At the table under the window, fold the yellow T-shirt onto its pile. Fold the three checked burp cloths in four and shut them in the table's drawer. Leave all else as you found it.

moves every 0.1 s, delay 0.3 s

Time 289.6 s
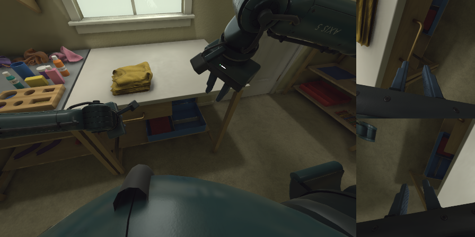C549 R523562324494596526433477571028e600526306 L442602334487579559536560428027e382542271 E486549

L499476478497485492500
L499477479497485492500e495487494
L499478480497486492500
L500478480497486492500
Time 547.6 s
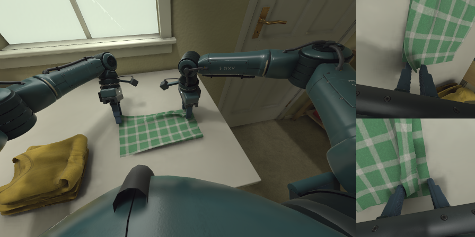C549 R507605349500600502479498598046e577539320 L442603335511585448518447417016e414547293 E486548

R500488496 L497495517507499502500
R500491497 L500494511509497503500
R500494497 L501491506510495504500
R500495497 L503488502510494505500e475486492
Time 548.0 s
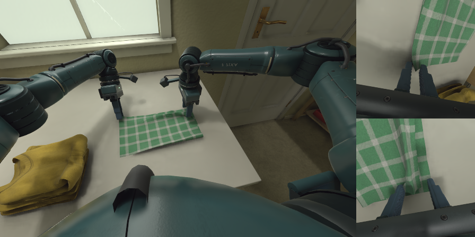C549 R507600348499600502479497598046e578537319 L440602342511587453519451415016e420546294 E486548

R500496498 L504484499511494505500e473482491
R500497498 L505481497510494504500
R500498499 L505479494509495503500
R500498499 L505480493508496503500
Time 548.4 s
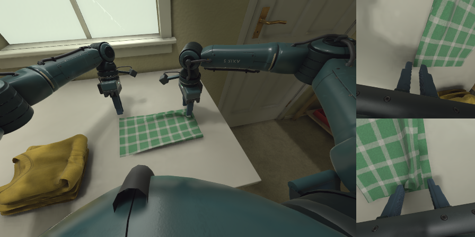C549 R507598347499600502479497598046e578536319 L441599344508593465526464411016e413542292 E486548

L504484493506496503500
L503489494504497502500
L502494496
hold
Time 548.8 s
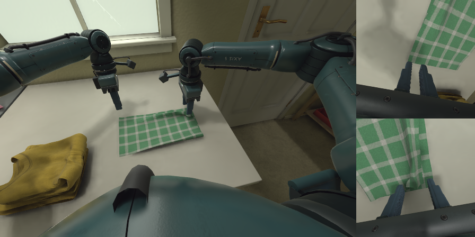C549 R507596346499600502479497598046e579535319 L443589342505598479535479409016e403535288 E486548

L500500500
hold
R500501500
R500503498
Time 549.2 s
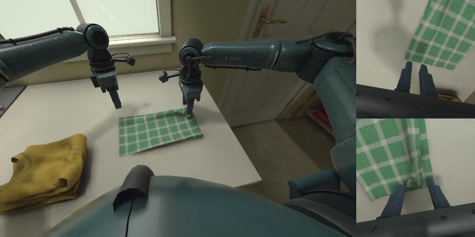C549 R507596346499600502479497598046e579535319 L444586340504598483538483409016e401533287 E486548

R500506496499501499500
R500510494498501499500
R500513495498500499500
R500513496
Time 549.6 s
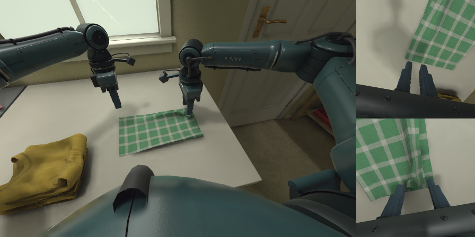C549 R507596346499600502479497598046e579535319 L444586340504598483537482409016e401533287 E486548

R500512498
R500509499
R500506500
R500503500
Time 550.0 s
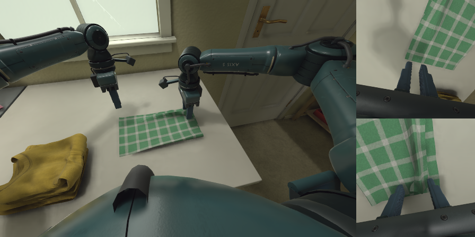C549 R507601344500600500479500598046e578537319 L444586340504598483537482409016e401533287 E486548

hold
hold
hold
R500501500
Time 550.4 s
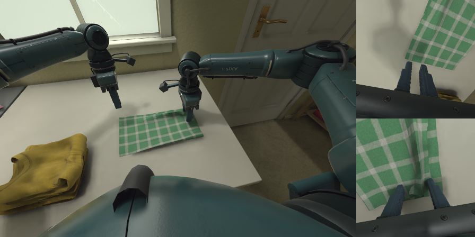C549 R507604344500600500479500598046e578539319 L444586340504598483537482409016e401533287 E486548

R500502500
R500502500
R500502500
R500502500
R500502500
R500502500
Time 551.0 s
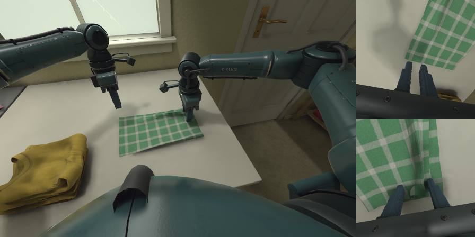C549 R507605344500600500479500598046e578539319 L444586340504598483537482409016e401533287 E486548

hold
hold
R500502500500500500539
hold
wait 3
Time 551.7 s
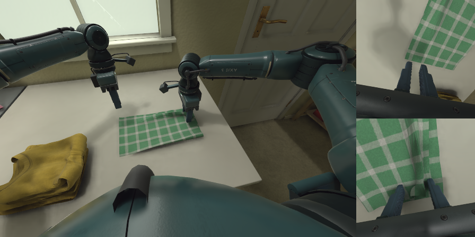C549 R507605344500600500479500598049e578539319 L444586340504598483537482409016e401533287 E486548

hold
hold
hold
hold
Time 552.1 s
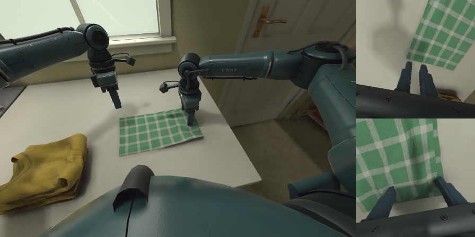C549 R507605344500600501479499598084e578539319 L444586340504598483537482409016e401533287 E486548

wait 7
R500495500499501500500 L504499498502497501517
R500488500499502500500 L508498496505493502500
R500482501500504500500 L512497494507490503500
R500481502500506500500 L515497492508488503500
R500484503500510500500 L517498491508487502500
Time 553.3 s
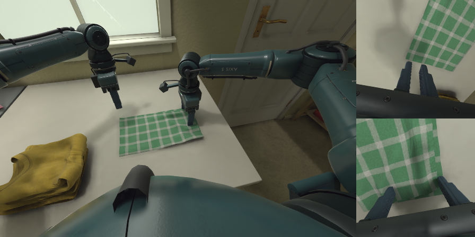C549 R507604344500600500480500598085e578539319 L445586340504599485540484410021e401533286 E486548

R500488504501514501500 L518500490508487500500
R500491504501517501500 L518500490507488500500
R500492505501517501500 L518500491507488500500
R500493506501517500500 L519500492508488500500e501493500
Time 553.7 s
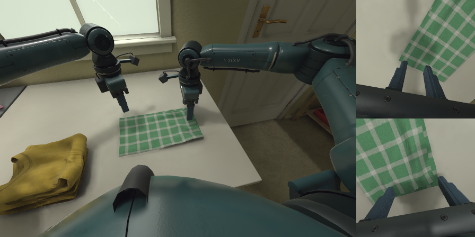C549 R507597345500600500492500600085e578536319 L451585336502600497556496417033e398531285 E486548

R500493506501517500500 L519500491508488500500
R499494506501517501500 L519499490508488500500
R499495506501517501500 L519500491508488500500
R500496506501517501500 L520500492508489500500
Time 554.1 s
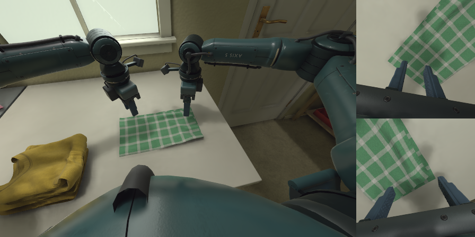C549 R507593347499600502517498599085e578535319 L459586332501600509570505428033e397530284 E486548

R500496506501517501500 L521500492507489500500
R500497506501517501500 L521500492507488500500
R499497505501517500500 L521500492508488500500
R500498504502517500500 L522500492508488500500
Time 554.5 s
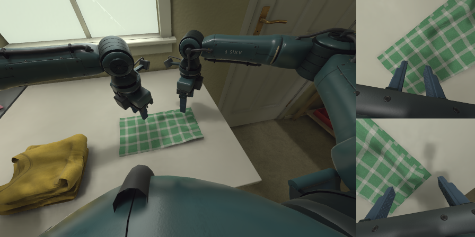C549 R507591349498600503541498591085e578534319 L468586328499598521581513442033e400528285 E486548

R500499503502517501500 L523499492508488499500
R500500502502516502500e501496499 L525500493507487498500e523495510
R499501501502516502500 L526502493506485496500
R500503501502516502500 L528504493505485495500
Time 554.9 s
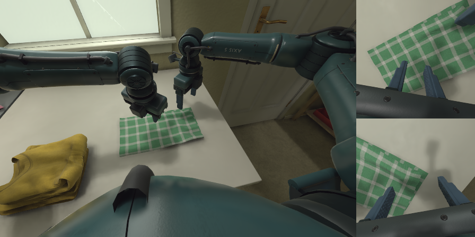C549 R507590351499600506563496578085e578533319 L477586325494595531589519459033e406526289 E486548

R500505501502517502500 L530505494505485494500
R499507500502517503500 L531507495505485494500
R499508500502516503500 L532509495505485494500
R500509501502516502500 L534510496505485494500
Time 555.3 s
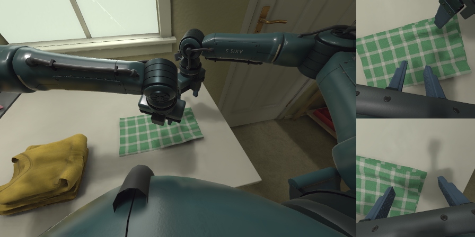C549 R507591352497600510582497558085e578533319 L490587322493592539597515483033e420526294 E486548

R500510501502516502500 L535510496505485494500e537507506
R499510500502515502500 L532510497504486494500e534508504
R500509500502513502500 L528509498504488495500e530508502
R499507500502509502500 L521507498503491496500e523508501
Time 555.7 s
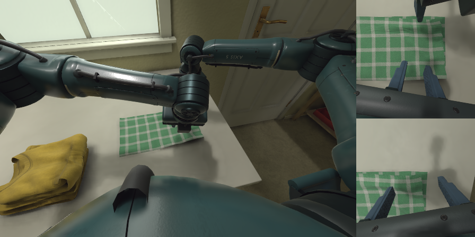C549 R506595352497599513593498537085e579534319 L504591320491590543600507506033e434530297 E486548

R500505500501506501500 L515505498502494498500e517505500
R499503500500504500500 L508502499501497499500e508502500
Le502501500
hold
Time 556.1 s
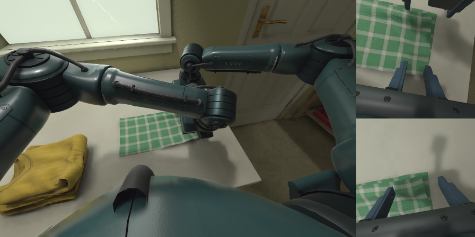C549 R506599352496599516597500523085e579536319 L513594319490588546598501520033e443533297 E486548

R501500500
R501499500500499500493 L500500500
R500501500 L500503500
R499503500501500500493 L500506501
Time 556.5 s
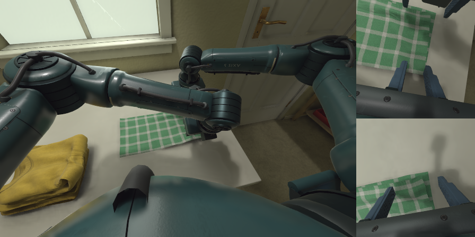C549 R506599352497599516598500521085e579536319 L514595319490588546598500521033e446534297 E486548

R499506501501500500493 L501509502
R500507501 L501510502
R500508500500500501493 L501511501
R500507500 L501512501500500499500
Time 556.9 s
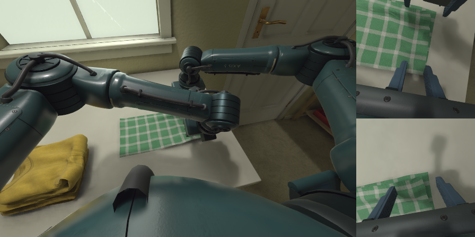C549 R506600352497599517598500521073e579537319 L514597319490588546598500521033e446535297 E486548

R500506500500500500493 L501511501
R500505501 L500509501
R499505501500500500493 L501506501
L501505500
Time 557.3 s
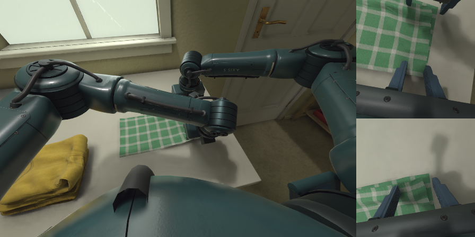C549 R506603353496598517598500521059e579538319 L515602319490588546598500521033e446537297 E486548

R500502500500500500496
L500501500
hold
hold
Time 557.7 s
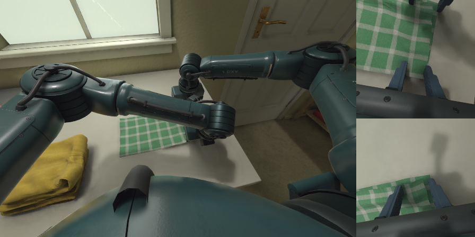C549 R506605353496598517598500521046e579539319 L515604320490588546598500521033e447539297 E486548

hold
R500501500 L500501501
R500503500 L500502501
R500504501 L499503501
R500504501 L499503501
R500504501 L500503502
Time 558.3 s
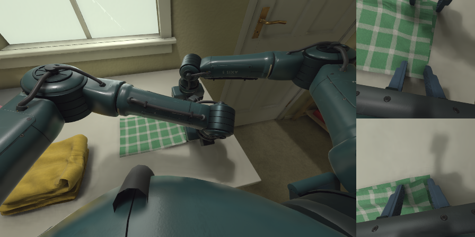C549 R506605353496598517598500521046e579539319 L515604320491588546598500521033e447539297 E486548

L500502502
hold
hold
R500504500500500499493 L500502501500500500493
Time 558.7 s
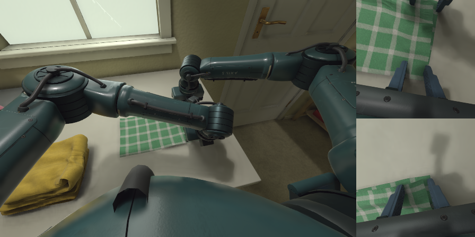C549 R505606353496598517598501521046e579540319 L515605321491588546598499521033e447540298 E486548

hold
R501504500500500499493 L499502501500500500493
R502504500500500499493
R502504500500500499493 L499503501499500501493
R502504500500500499493
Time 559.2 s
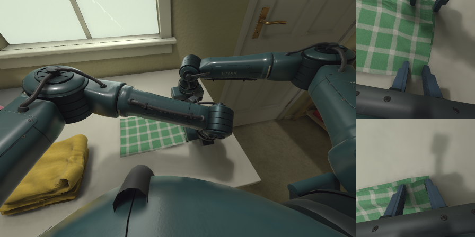C549 R505606353496598517598501521039e578540319 L515605321491588546598499521026e447540298 E486548

R502504500500500499493 L499503500499500500494
R502504500500500499493 L499503500500500500500
R502504500500500499493 L499503500500500500497
R502504501500500499493 L499504500
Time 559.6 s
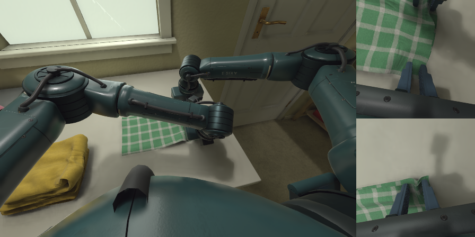C549 R505606353495598517598501522025e578540319 L515605321491588546598499521014e447540298 E486548

R501504501499500499494
R501504501499500499495
hold
R501504500500500500497
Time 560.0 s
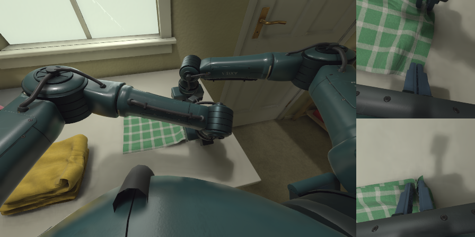C549 R505606353496598518598501522012e578540319 L515605321491588547598499521001e446540298 E486548

L499503500
hold
L499504500
R500504500500500500497
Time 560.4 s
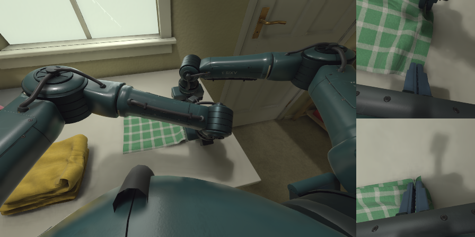C549 R506606353496598517598500521004e578540319 L515605321491588547598499521001e446540298 E486548

hold
hold
hold
hold
hold
hold
hold
hold
hold
hold
L499503500
hold
L499504500
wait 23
L499503500
hold
L499504500
hold
hold
hold
hold
hold
hold
hold
L499504500499500501540
L499504500499500501540
L499503500499499501537
hold
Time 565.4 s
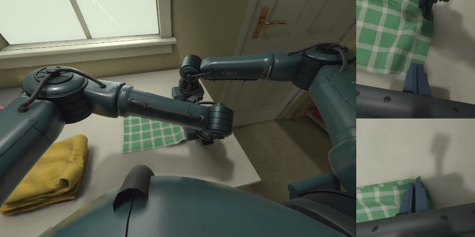C549 R505606353495598517598501521003e579540319 L515605321491588547598499521001e446540298 E486548

L499503499499500500500
hold
hold
L499504500
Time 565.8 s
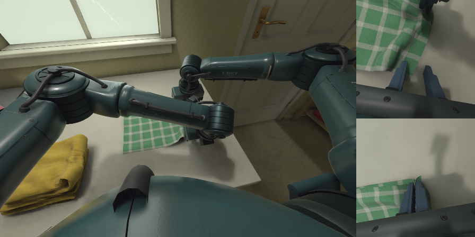C549 R505606353495598517598501521003e579540319 L515605321490588546598500521037e447540298 E486548

hold
L499503500
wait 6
L501503500
L504503500
L507503501
L509503502
L510502502
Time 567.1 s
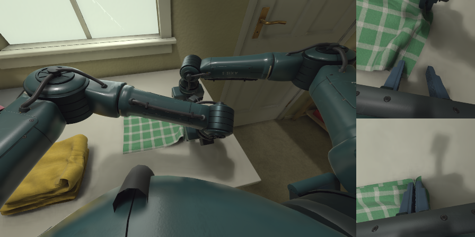C549 R505606353495598517598501521003e579540319 L515605321490588546598500521042e447540298 E486548

L511502502
L511502502
L511502502
L510502502
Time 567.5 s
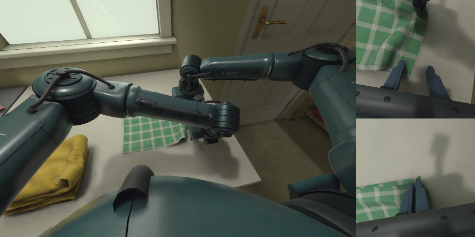C549 R505606353495598517598501521003e579540319 L519605322490588546598500521042e450541297 E486548

L509502502
L507502501
L505503501
hold
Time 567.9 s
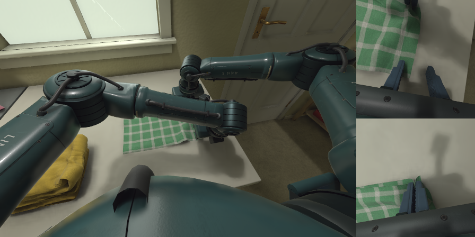C549 R505606353495598517598501521003e579540319 L523605323490588546598500521042e454542297 E486548

hold
hold
L501499500500500499503
L501495500
L500492500
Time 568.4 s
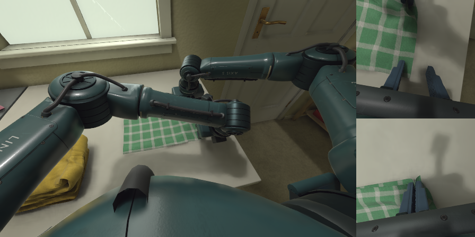C549 R505606353495598517598501521003e579540319 L524605323490588546598500521042e456542296 E486548

L498491499
L495493498
L491495498
L488497498
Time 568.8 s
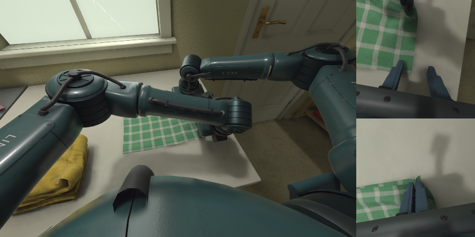C549 R505606353495598517598501521003e579540319 L524603323490588546598500521045e456541296 E486548

L487498497
L488500497
L491502497
L493503498
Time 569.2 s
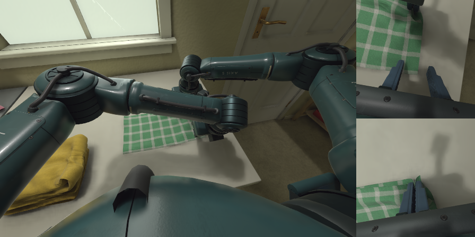C549 R505606353495598517598501521003e579540319 L520601322491588546598500521045e452540297 E486548

L495503499
hold
hold
hold
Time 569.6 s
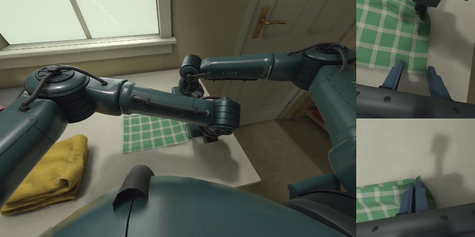C549 R505606353495598517598501521003e579540319 L516601320491588546598499521045e448540297 E486548

L500502500
L499505501
L499506501499500500500
L498506501
L498505500
L499505501
